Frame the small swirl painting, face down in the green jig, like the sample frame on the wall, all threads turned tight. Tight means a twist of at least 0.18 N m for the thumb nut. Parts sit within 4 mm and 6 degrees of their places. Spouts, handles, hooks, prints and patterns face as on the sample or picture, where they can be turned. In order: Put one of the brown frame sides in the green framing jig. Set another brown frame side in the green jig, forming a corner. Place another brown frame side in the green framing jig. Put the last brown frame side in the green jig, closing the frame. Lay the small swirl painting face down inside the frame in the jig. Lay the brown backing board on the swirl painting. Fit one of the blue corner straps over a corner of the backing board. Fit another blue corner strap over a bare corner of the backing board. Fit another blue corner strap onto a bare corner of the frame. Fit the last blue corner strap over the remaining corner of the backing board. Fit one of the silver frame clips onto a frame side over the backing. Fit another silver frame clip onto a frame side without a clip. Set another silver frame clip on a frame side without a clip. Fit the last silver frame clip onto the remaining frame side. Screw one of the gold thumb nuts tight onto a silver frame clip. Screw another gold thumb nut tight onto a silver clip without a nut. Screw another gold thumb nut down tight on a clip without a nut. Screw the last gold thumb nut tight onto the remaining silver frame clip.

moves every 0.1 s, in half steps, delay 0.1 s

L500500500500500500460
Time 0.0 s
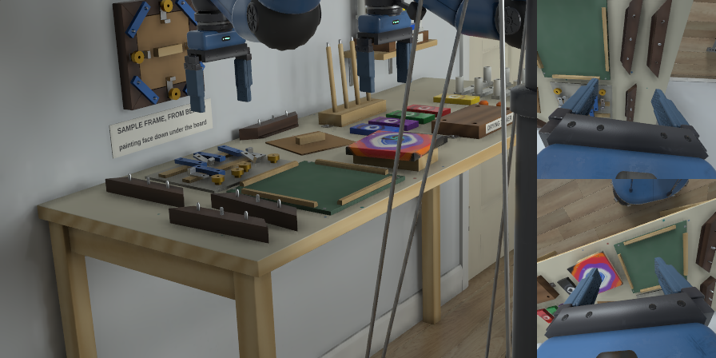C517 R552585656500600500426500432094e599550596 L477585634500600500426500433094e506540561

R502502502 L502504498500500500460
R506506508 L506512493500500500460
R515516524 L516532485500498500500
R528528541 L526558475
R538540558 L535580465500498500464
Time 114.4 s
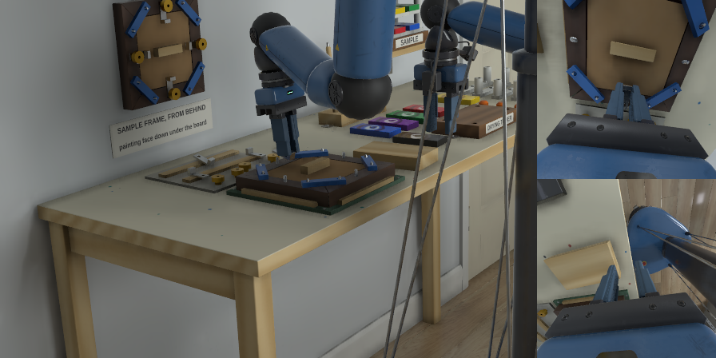C517 R581614682500600500577500436032e653569650 L505618669509599493436500423015e535575603

L500508500
L500512500
L500512500
L500512500
L500514500
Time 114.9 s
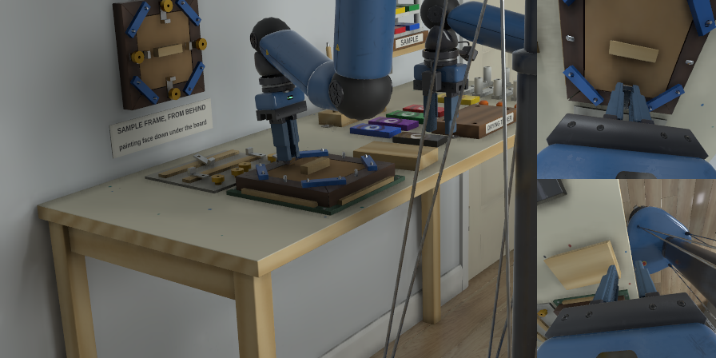C517 R581614682500600500577500436032e653569650 L505620669509599493436500423015e535575603

L500516500
L500518500
L500514500497500497500
hold
hold
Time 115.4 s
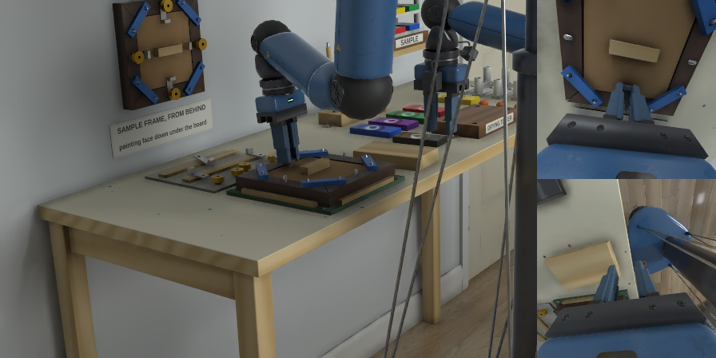C517 R581614681500600500577500436032e653569650 L505621669509599493436500423015e535575603

hold
L501502498
L501494498
L503484497502500501500
L501474498503500503500
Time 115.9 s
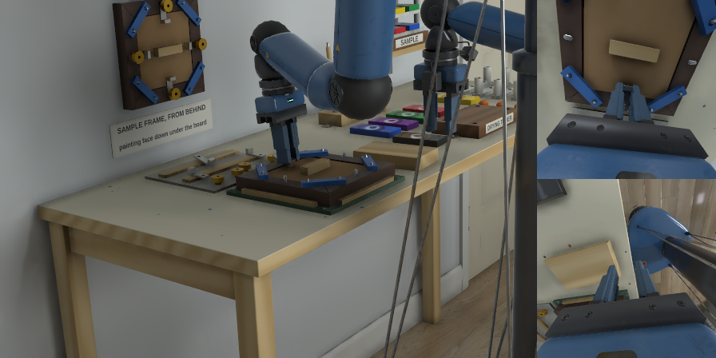C517 R581614682500600500577500436032e653569650 L505621669509599492436500423015e535575603

L504478498506500508500
L508486497509500511500
L510492495509500511500
L507496498506500508500
L503500500505500504500
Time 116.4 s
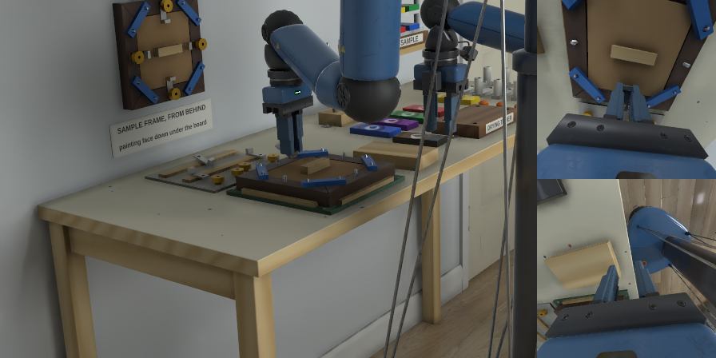C517 R581614682500600500577500436032e653569650 L507617668501600499436500423015e537576598

L500500500502500501500
hold
L500500500
hold
hold
L501498496501492498500
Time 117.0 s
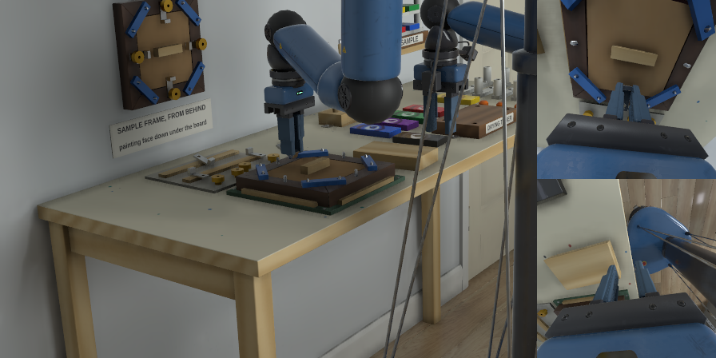C517 R581614682500600500577500436032e653569650 L507617669500600500436500423015e538576597

L501498493504482495500
L502496483508462491500
L502492473512442486500
L503492466511428481500
L502494464511422478500
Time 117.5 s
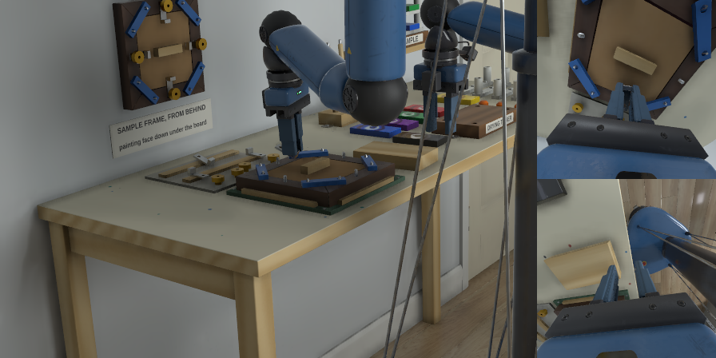C517 R581614682500600500577500436032e653569650 L508616665506600506460508409015e540576592

L502496464509422474500
L503498463506420471500
L503502463503422469500
L503504463500424466500
L502504467500430466500
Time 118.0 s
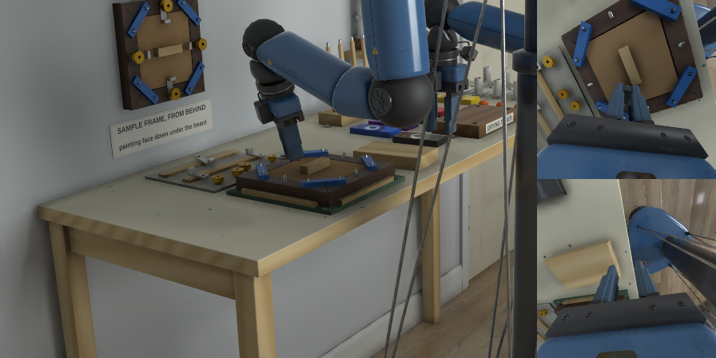C517 R581614682500600500577500436032e653569650 L508615655520595524537515408015e549575583

L502506473498442469500
L501504480497462479500
L501502490499480489500
L500502497500492494500
hold
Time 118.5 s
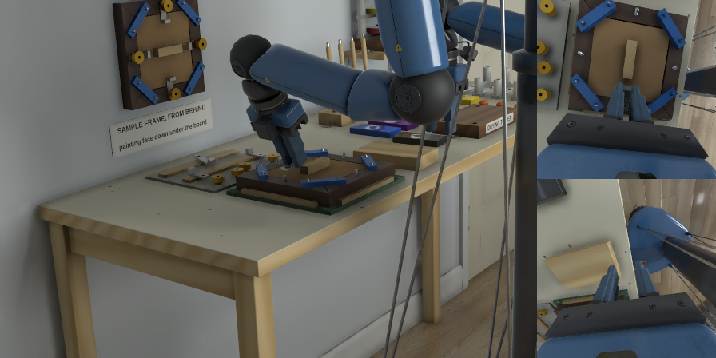C517 R581614682500600500577500436032e653569650 L509616648529589535576501435015e556574582

hold
hold
hold
L495500493
L492500488
L492504491
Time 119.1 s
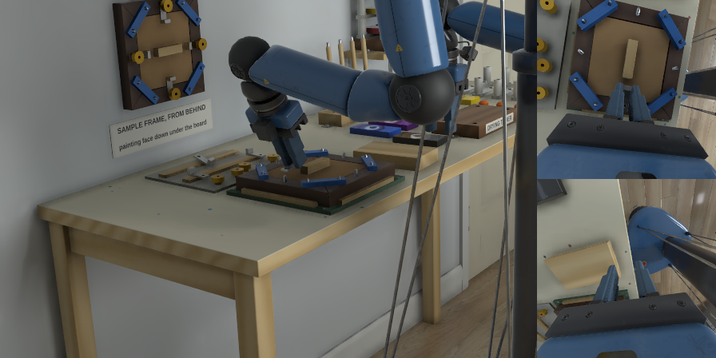C517 R581614682500600500577500436032e653569650 L508617648529589534576500435015e556574582

L498508496
L500510500
L500510500
L500506500
L500504500
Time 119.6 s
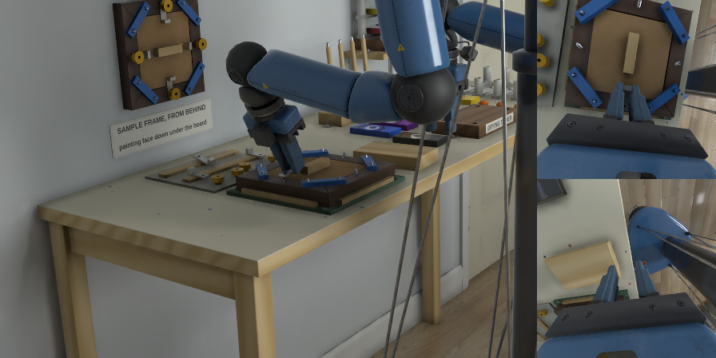C517 R581614682500600500577500436032e653569650 L507619647529589534576500435015e556574582

hold
hold
hold
L500506500
L500510500
L500510500
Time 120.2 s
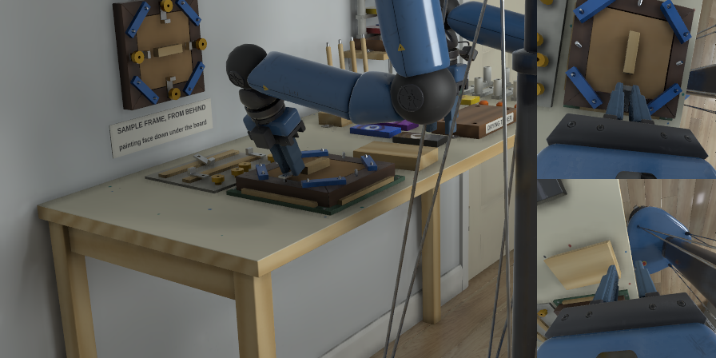C517 R581614682500600500577500436032e653569650 L507620647529589534576500435015e556574582

L500508500
hold
hold
L500500500
hold
L500500500500500500513
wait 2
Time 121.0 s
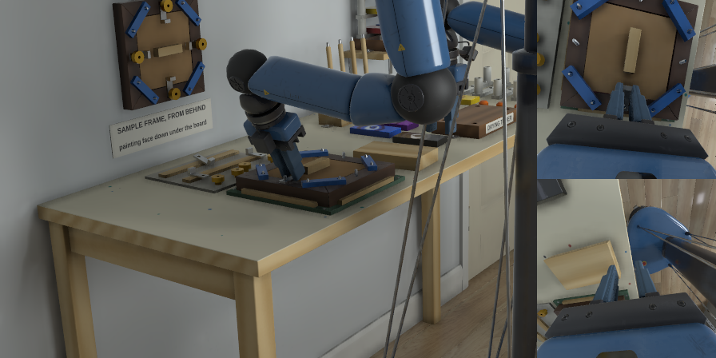C517 R581614682500600500577500436032e653569650 L507622647529589534576500435015e556574582

hold
hold
hold
hold
L500492500
L500484500
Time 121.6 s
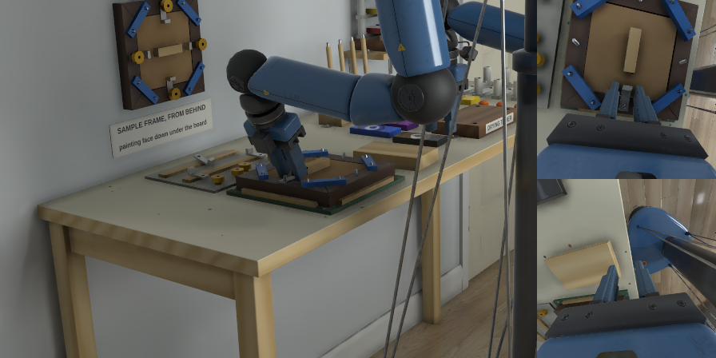C517 R581614682500600500577500436032e653569650 L507622647529589534576500435028e557574582

L500474500500500500503
L495468506502502504500
L474476536504522520500
L451490569506544536500
L439498587503556545500
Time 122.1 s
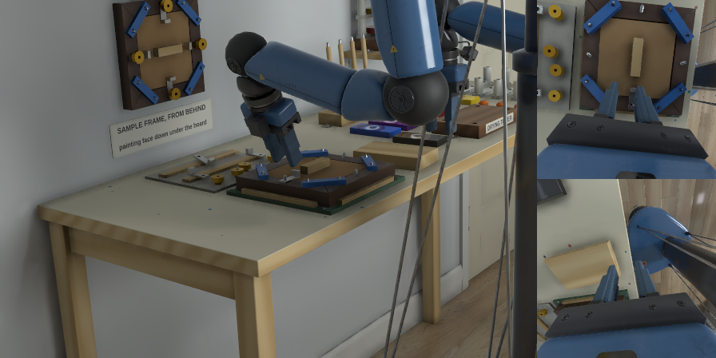C517 R581614681500600500577500436032e653569650 L503615652524591533568509427031e554574583

L432502592502560547500
L432502592499562547500
L433500593496564547500
L433500593495564546500
L432500592491564545500
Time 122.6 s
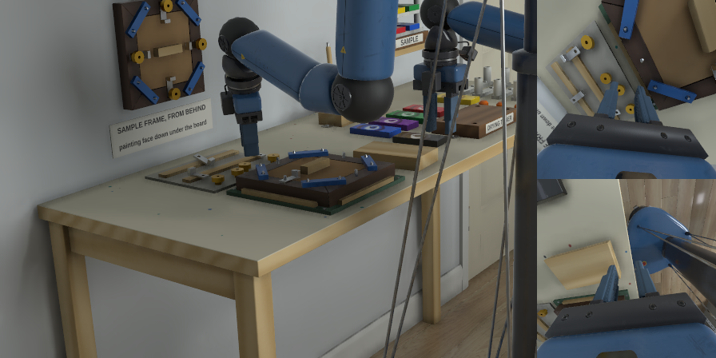C517 R581614682500600500577500436032e653569650 L485616678499597526507526404031e535576599

L434500589485562542500
L438500584485558539500
L447500571485548532500
L460500553488536524500
L474500530493522515500
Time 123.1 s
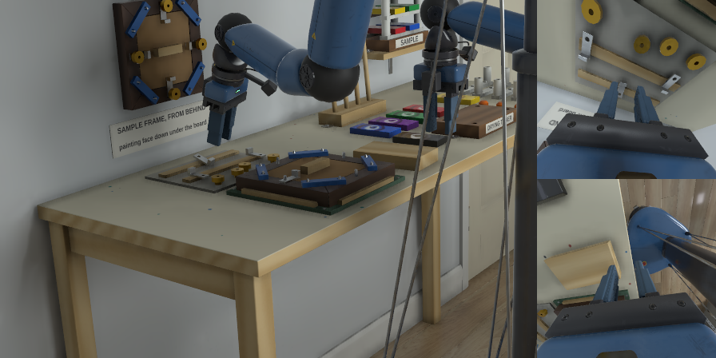C517 R581614682500600500577500436032e653569650 L469616700477595519451505413031e524571619

L487500512496512507500
L496500505499504504500
L500500500
hold
hold
